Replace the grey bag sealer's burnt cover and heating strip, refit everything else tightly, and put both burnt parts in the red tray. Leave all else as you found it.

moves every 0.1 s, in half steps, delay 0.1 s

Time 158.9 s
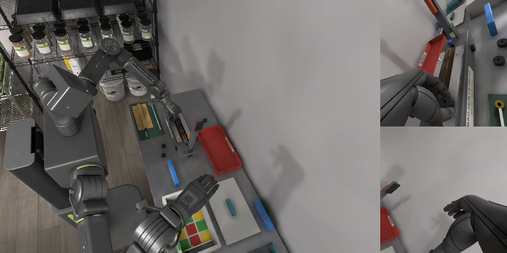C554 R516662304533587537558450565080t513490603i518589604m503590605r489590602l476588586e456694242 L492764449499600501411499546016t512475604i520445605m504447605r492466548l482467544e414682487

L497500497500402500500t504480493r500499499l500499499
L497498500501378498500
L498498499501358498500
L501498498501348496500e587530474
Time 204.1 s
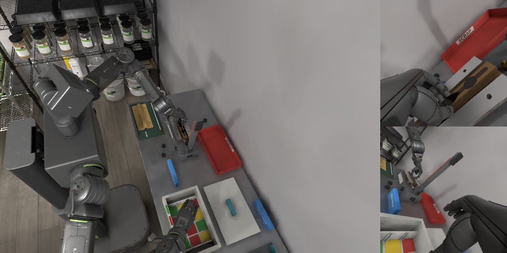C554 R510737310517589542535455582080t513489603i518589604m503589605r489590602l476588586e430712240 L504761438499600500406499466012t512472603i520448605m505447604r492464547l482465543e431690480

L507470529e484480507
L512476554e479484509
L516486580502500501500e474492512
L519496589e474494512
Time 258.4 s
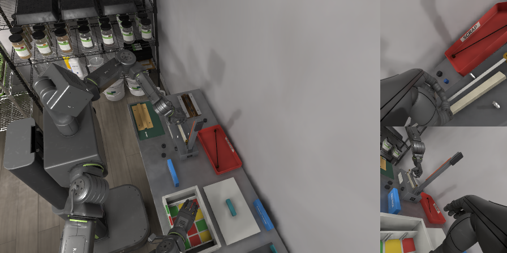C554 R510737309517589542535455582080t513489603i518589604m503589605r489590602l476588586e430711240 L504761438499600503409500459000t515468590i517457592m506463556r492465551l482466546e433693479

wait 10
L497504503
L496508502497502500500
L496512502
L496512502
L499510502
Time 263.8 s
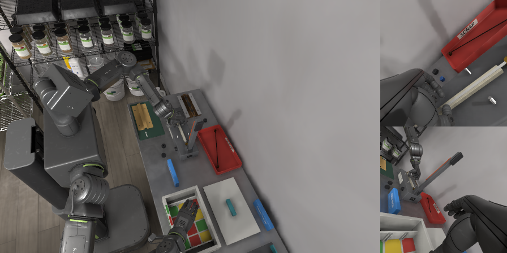C554 R510737309517589542535455582080t513489603i518589604m503589605r489590602l476588586e430711240 L504766438500600501409500460007t514475590i515446592m506464562r492466555l482467550e433695479

hold
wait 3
Lt500501502i500498502m500500501
Lt500508509i500490510m499499513
Lt500521514i501477514m498484533
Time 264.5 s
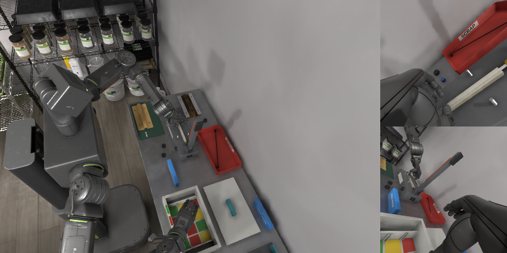C554 R510737309517589542535455582080t513489603i518589604m503589605r489590602l476588586e430711240 L504765438500600500409500459008t514475591i515446593m506464563r492466555l482467550e432694480

Lt499529511i502472509m499463539
Lt500526504i504479502m501454527
Lt499516499i505489499m502462510
Li504494499m501478501
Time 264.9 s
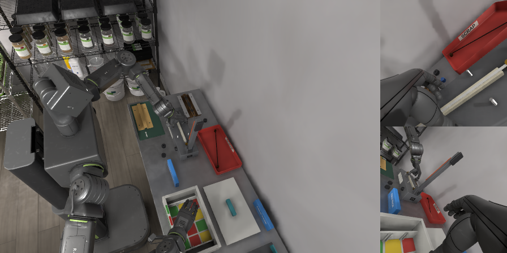C554 R510737309517589542535455582080t513489603i518589604m503589605r489590602l476588586e430711240 L504765438500600500409500459066t514503605i516417606m504432604r492466555l482467550e432694480

Lt499503499i502497499
hold
hold
hold
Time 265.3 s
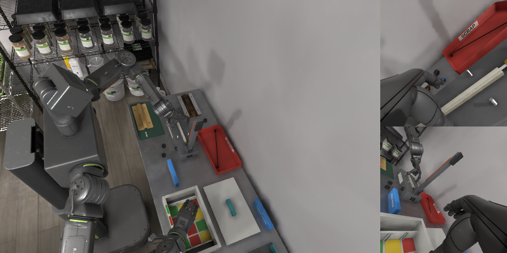C554 R510737309517589542535455582080t513489603i518589604m503589605r489590602l476588586e430711240 L504765438500600500409500459081t513510603i520413605m505410605r492466555l482467550e432694480

L495470503
L485446508
L454446524498502499500
L418472538t500493501i500501500m500503500
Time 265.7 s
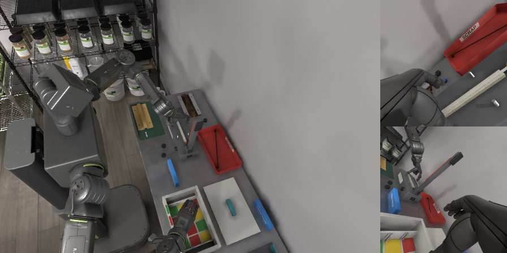C554 R510737309517589542535455582080t513489603i518589604m503589605r489590602l476588586e430711240 L504761439500600500409500459081t513510603i520414605m505410605r492466555l482467550e431693480

L392498550499504502500t500487501i500507500m500509500e390498543
L381512557t500485501i500509500m500513500e373504542
L380516558499504502500t500487500m500512500e365508532
L378518557500504500500t499487500i500508499m500512500e353514522
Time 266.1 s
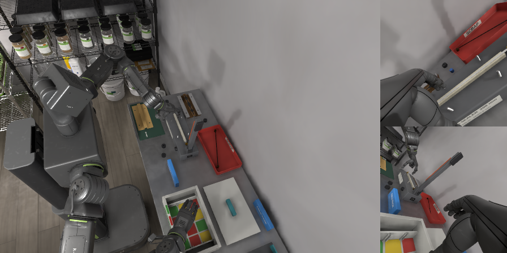C554 R510737309517589542535455582080t513489603i518589604m503589605r489590602l476588586e430711240 L489758446500600500408500461066t513499605i520422606m505418605r492466555l482467550e414691487

L380518555500504500500t500486500i500509499m500512500
L381516554500504500500t500487500i500510500m500512500
L381516554500504503500t500496500i500512500m500512500
L383518555500504503500t500497500i500510500m500505500
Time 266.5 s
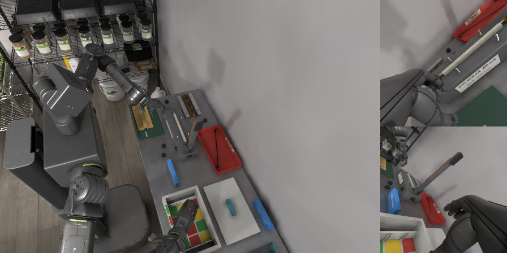C554 R510737310517589542535455582080t513489603i518589604m503589605r489590602l476588586e430711240 L469761455501600500407501463037t513483605i520432605m505434605r492466555l482467550e388694490

L392526550t500498500i500505500m500505500
L406536543500502500500t500498500m500501500
L437544528500502500500t500495499i500502499m500503499r500500498l500499498
L467548514t500499500i500501500m500501500r499500500l501500500
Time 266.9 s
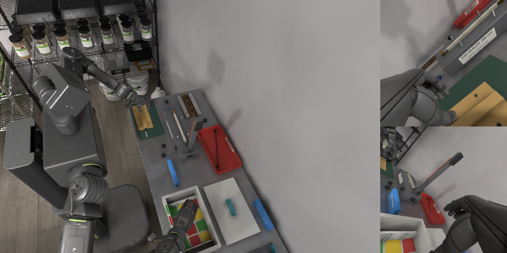C554 R510737310517589542535455582080t513489603i518589604m503589605r489590602l476588586e430711240 L451765464500600500406500465026t513480605i520441605m505441605r492466555l482467550e363696484

L490538505t500496499i500503500m500502500r500500499l500500499
Lt500501500i500500501m500500501r500500501l500500501
L500506500
Li500499500
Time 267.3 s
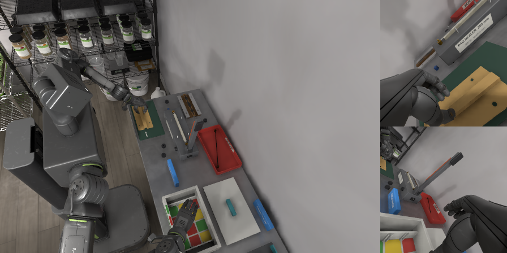C554 R510737310517589541535455582080t513489603i518589604m503589605r489590602l476588586e430711240 L447772466500600500406500466021t513477604i520443605m505442605r492466555l482467549e360697482

hold
hold
hold
L500500500
L501500498
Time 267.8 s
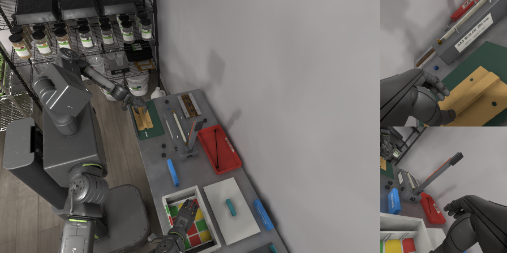C554 R510737310517589541535455582080t513489603i518589604m503589605r489590602l476588586e430711240 L447772466500600500406500466024t513478604i520442605m505442606r492466555l482467550e360697482

hold
hold
hold
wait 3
L499518502e515496507
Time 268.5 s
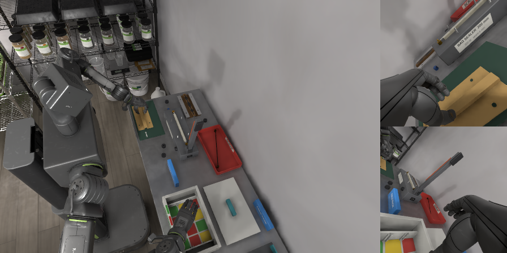C554 R510737310517589541535455582080t513489603i518589604m503589605r489590602l476588586e430711240 L447772466500600500406500466024t513479604i520442605m505442606r492466555l482467550e361697483

L500536503e530494515
L499546502500502500500
L499542502
L497528500
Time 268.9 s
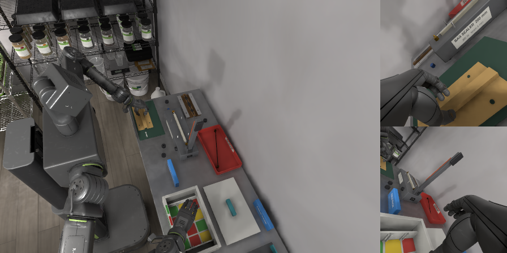C554 R510737310517589541535455582080t513489603i518589604m503589605r489590602l476588586e430711240 L447778466500600500406500466024t513479604i520442605m505442606r492466555l482467550e364696484

hold
hold
Lt500498500i500503500m500503500
Lt500496501i500505500m500506500
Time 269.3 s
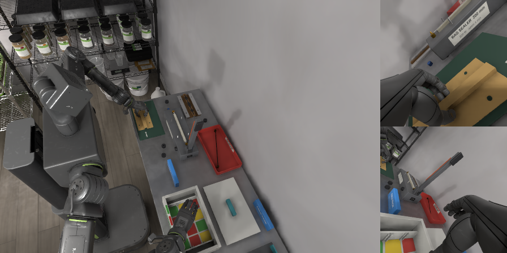C554 R510737310517589541535455582080t513489603i518589604m503589605r489590602l476588586e430711240 L447780466500600500406500466024t513478604i520442605m505442606r492466555l482467550e366696485

Li500505500
Lt500496500i500506500m500505500
Lt500493500i500501500m500500499
Lt500493499
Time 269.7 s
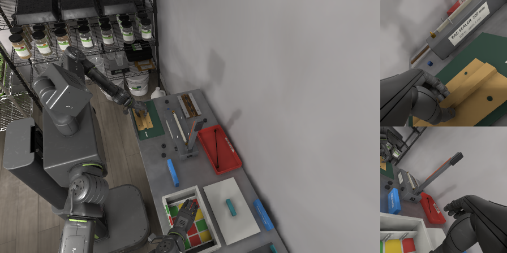C554 R510737310517589541535455582080t513489603i518589604m503589605r489590602l476588586e430711240 L447780466500600500406500466016t513475605i520447606m505447606r492466555l482467550e366696485

Li500504499m500504499
Lt501490496i499509497m500508497r500500498l500500498
Lt502484494i498512496m500511496l501500498
Lr500500497
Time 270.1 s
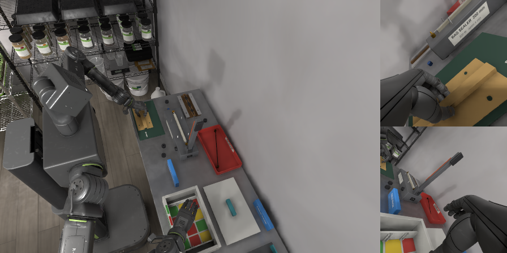C554 R510737310517589541535455582080t513489603i518589604m503589605r489590602l476588586e430711240 L447780466500600500406500466014t513474605i520447606m505447605r492466554l482467549e366696485

Lt502483494l501500498
Li499509497m499508497r500500498
Lr500500498l500500498
hold
Lr500500498l500500498
hold
Lr500500498l500499498
hold
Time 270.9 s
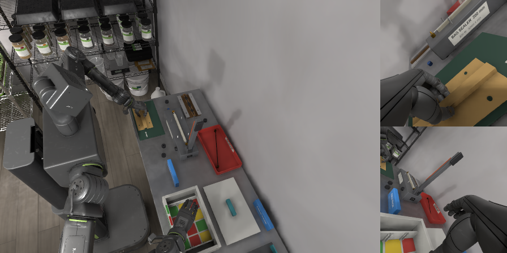C554 R510737310517589541535455582080t513489603i518589604m503589605r489590602l476588586e430711240 L447780466500600500406500466013t513473605i520448605m505448605r492467549l482467544e366696485

hold
Lr500499499l500499499
L500490500
L504468498
L516446493
L542438478r499499499
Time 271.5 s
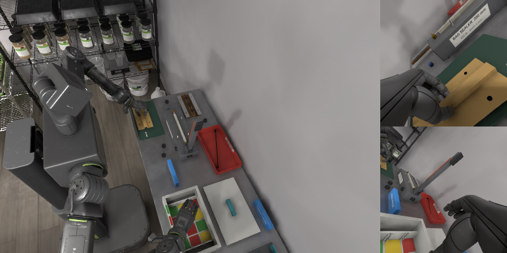C554 R510737310517589541535455582080t513489603i518589604m503589605r489590602l476588586e430711240 L447778466500600500406500466013t513474605i520448605m505448605r492466548l482465543e366696485

L567442465
L584448456
L591452454
L591454454
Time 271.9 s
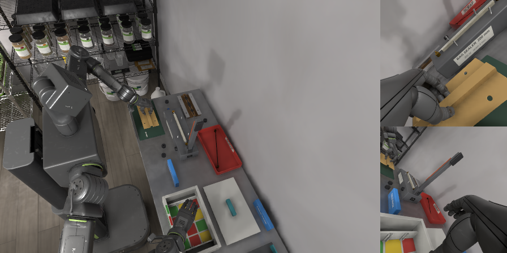C554 R510737310517589541535455582080t513489603i518589604m503589605r489590602l476588586e430711240 L458768461500600500406500466013t513474605i520448605m505448605r491465547l482465543e372696487

L591456454
L590456453
L591456451
L590454453e613484494
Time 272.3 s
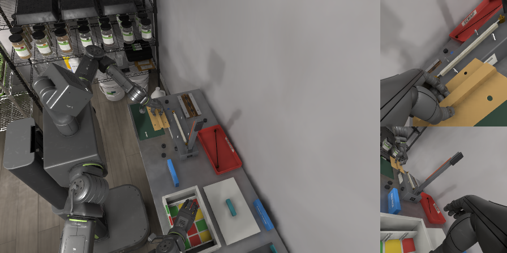C554 R510737310517589541535455582080t513489603i518589604m503589605r489590602l476588586e430711240 L474761453500600500406499466013t513474605i520448605m505448605r491465547l482465543e391696490

L591454454e610478488
L590454453
L590454453
L590454453
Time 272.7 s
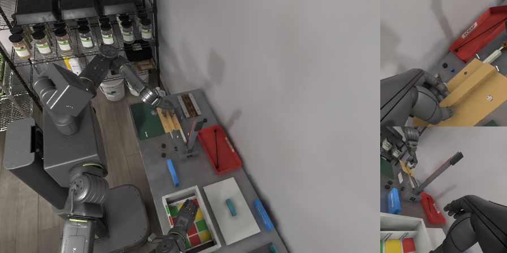C554 R510737310517589541535455582080t513489603i518589604m503589605r489590602l476588586e430711240 L490753445499600500406499466013t513474605i520448605m505448605r491465547l482465543e410693488

L582472456
L563510466501502498500
L539548478e547522479
L518566491e526526488
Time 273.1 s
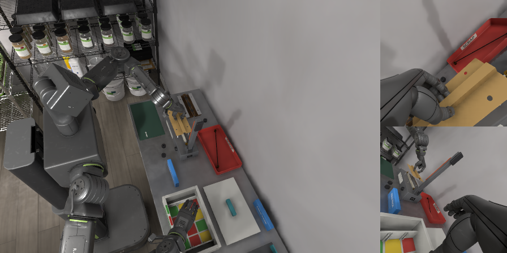C554 R510737309517589541535455582080t513489603i518589604m503589605r489590602l476588586e430711240 L503750438499600500406499467013t513473605i520448605m505448605r491465547l482465543e426691483

L504560498
L496538502
L496518502498500499500
hold
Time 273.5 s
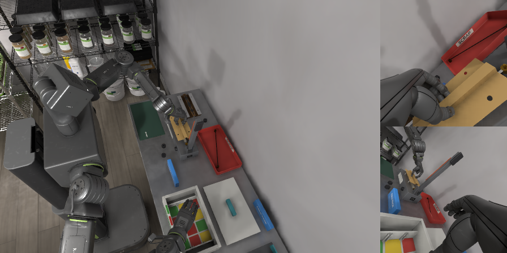C554 R510737309517589541535455582080t513489603i518589604m503589605r489590602l476588586e430711240 L505760437500600500406500467013t513474605i520448605m505448605r491465547l482465543e430695481

L497500500
hold
hold
hold
hold
L496498502
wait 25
L497500500
L497504500500502500500
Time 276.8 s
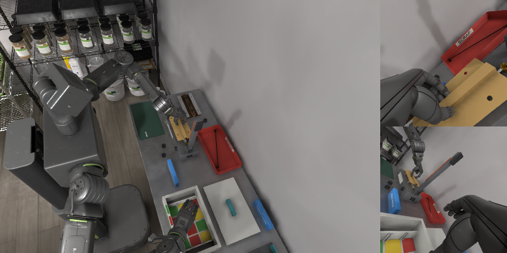C554 R510737309517589542535455582080t513489603i518589604m503589605r489590602l476588586e430711240 L504760437500600500406500467013t513474605i520448605m505448605r491465547l482465543e429696481

L497510500
L497512500
L497512500500502500500
L497512500
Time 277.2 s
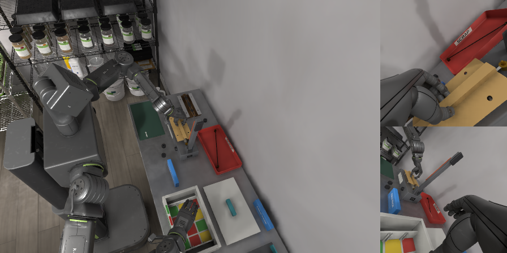C554 R510737309517589542535455582080t513489603i518589604m503589605r489590602l476588586e430711240 L504762437500600500405500468013t513474605i520448605m505448605r491465547l482465543e429697481

L497510500
L497508500
Lt501483494i499510497m500507498r500499500
L499500502
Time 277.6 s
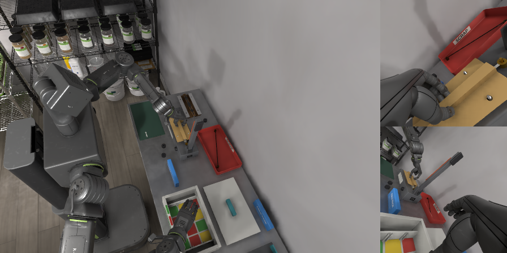C554 R510737309517589541535455582080t513489603i518589604m503589605r489590602l476588586e430711240 L504763437500600500405500469013t513473605i520448605m505448605r491465547l482465543e429698481

hold
hold
hold
hold
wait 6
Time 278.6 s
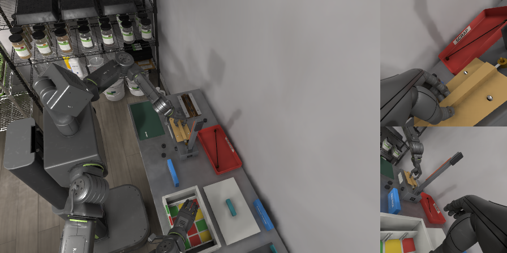C554 R510737309517589542535455582080t513489603i518589604m503589605r489590602l476588586e430711240 L504763437500600500405500468013t513473605i521448606m505448606r491464547l482465543e429698481

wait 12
Lt502483494i497510496m499508496
hold
L497504500
L497508500
L497514500
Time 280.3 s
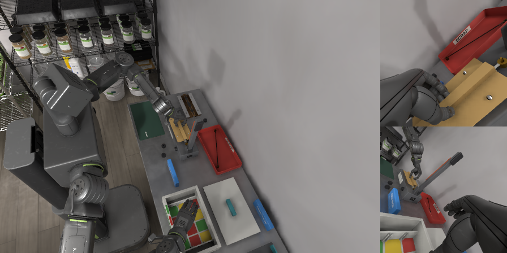C554 R510737309517589542535455582080t513489603i518589604m503589605r489590602l476588586e430711240 L504764437500600500405500468013t513474605i519448605m505448605r491464547l482465543e429698481

L497514500t502484495i499509498m500506498
L497512500t501493498i500504499m500503499
Lt500501500i500500499m500500499
Lt500501500i500499500m500499500
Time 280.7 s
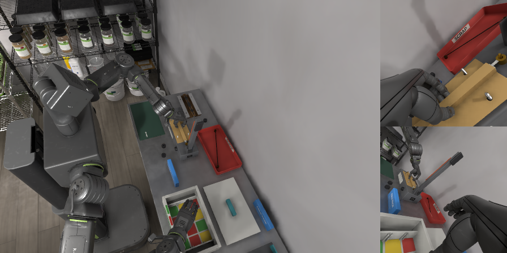C554 R510737309517589541535455582080t513489603i518589604m503589605r489590602l476588586e430711240 L504766437500600500405500468014t513474605i519448606m505448605r491464547l482465543e429699481

Lt500501500i500498500m500498500
Lt500502500i500498500m500498500
Lt500504500i500496500m500496500
Lt500504500i500496500m500496500r500500501l500501501
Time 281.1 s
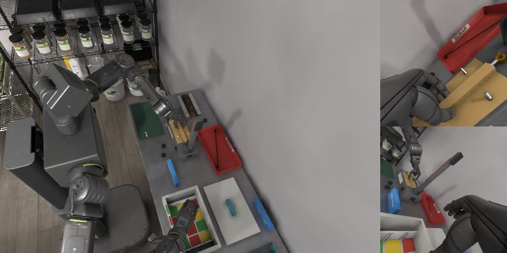C554 R510737309517589542535455582080t513489603i518589604m503589605r489590602l476588586e430711240 L504766437500600500405500468019t512477605i519445605m505445605r491464547l482465543e429699481

Lr500502505l500502505
Lr500501504l500501503
hold
Lr500500502l501500501
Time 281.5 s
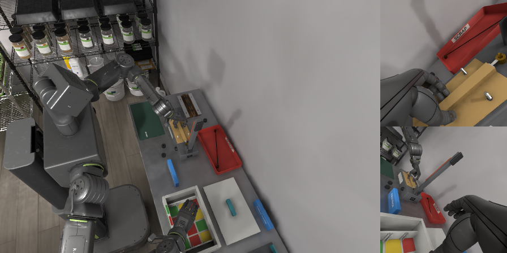C554 R510737309517589542535455582080t513489603i518589604m503589605r489590602l476588586e430711240 L504766437500600500405500468026t512480605i519442605m505442605r491465551l481466546e429699481

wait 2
Lr500500502l500500501
L499498502l500500501
L499476502l500500501
L499442502m500499500r500500501l500500501
L502416513t500501500i501498500m500498500l500500501e491454508
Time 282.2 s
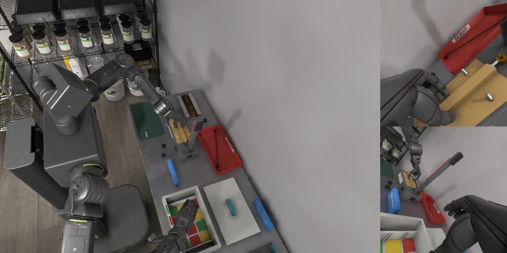C554 R510737309517589541535455582080t513489603i518589604m503589605r489590602l476588586e430711240 L504765437500600500405500469026t512480605i519442605m505442605r491466554l482467548e429699481

L509410529
L522444561r500501501l501500501
L534490589
L543530610500498500500
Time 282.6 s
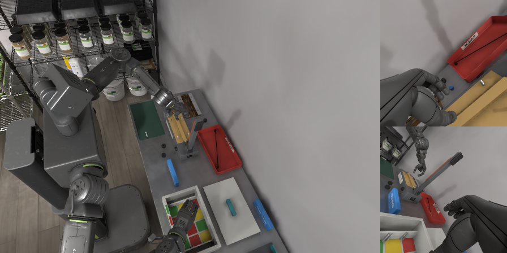C554 R510737309517589542535455582080t513489603i518589604m503589605r489590602l476588586e430712240 L507752443500600500405500469028t512481605i520440605m505440605r491466555l482467550e427692483

L547546621
L547552624
L547552624e514518493
L547554624
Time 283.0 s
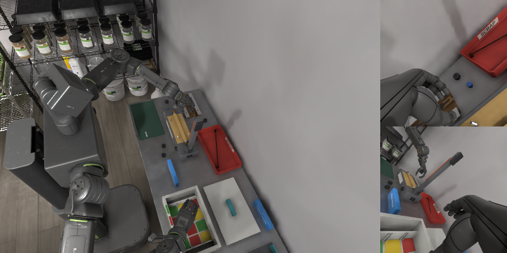C554 R510737310517589541535455582080t513489603i518589604m503589605r489590602l476588586e430711240 L515760463499600499405499468028t512481605i520440605m505440605r492467556l482467550e425695483

L548552622
L545554620
L545550614
L538542600
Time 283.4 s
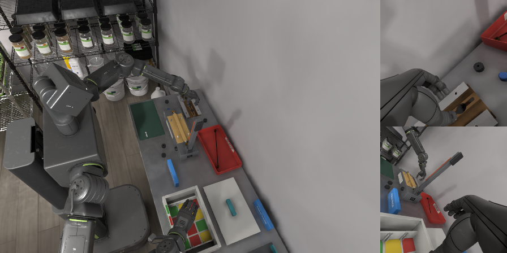C554 R510737309517589541535455582080t513489603i518589604m503589605r489590602l476588586e430711240 L523768483499600499405499468028t512481605i520440605m505440605r492467556l482467550e429699481

L531534581
L519522552
L508514528503498500500
hold
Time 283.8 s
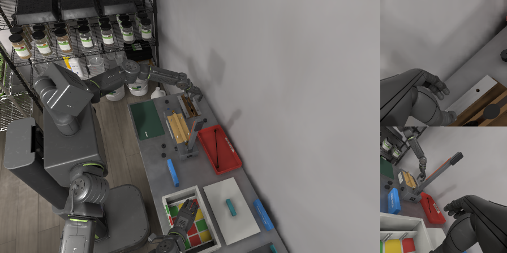C554 R510737310517589541535455582080t513489603i518589604m503589605r489590602l476588586e430711240 L529774496500600499405499468028t512481605i520440605m505440605r492467556l482467550e436705476

hold
hold
hold
hold
hold
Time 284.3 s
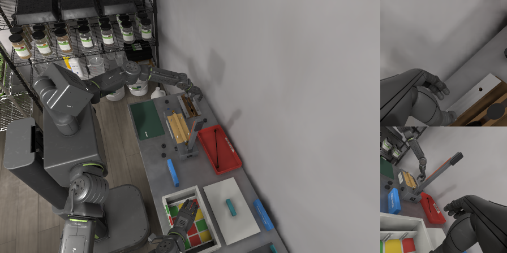C554 R510737310517589541535455582080t513489603i518589604m503589605r489590602l476588586e430711240 L529774497499600500406499467028t512481605i520440605m505440605r492467556l482467550e438706475

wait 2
L494516500500500497500
L493534499501498496500
L490544499501498496500
L493540499
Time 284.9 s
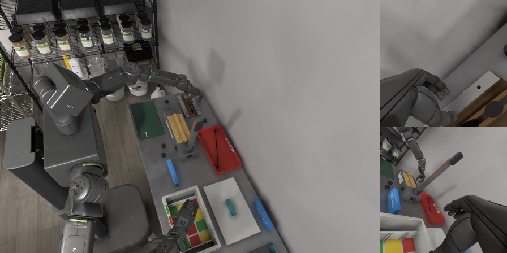C554 R510737309517589541535455582080t513489603i518589604m503589605r489590602l476588586e430711240 L528778497501600500406501467028t512481605i520440605m505440605r492467556l482467550e437707475

L496526499
hold
hold
Lt501496500i500503500m500503500
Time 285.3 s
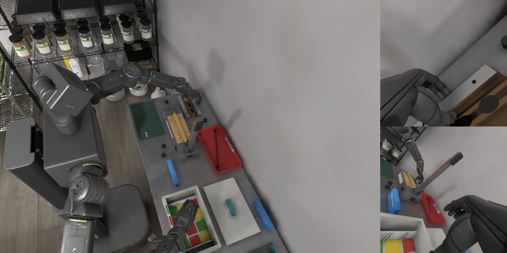C554 R510737309517589542535455582080t513489603i518589604m503589605r489590602l476588586e430711240 L528781497502600501406502466028t512481605i520440605m505440605r492467556l482467550e438710474

Lt501494500i500506500m500505500
hold
Lt501494500i500506500m500505500
Lt501499500i499501500m500503500
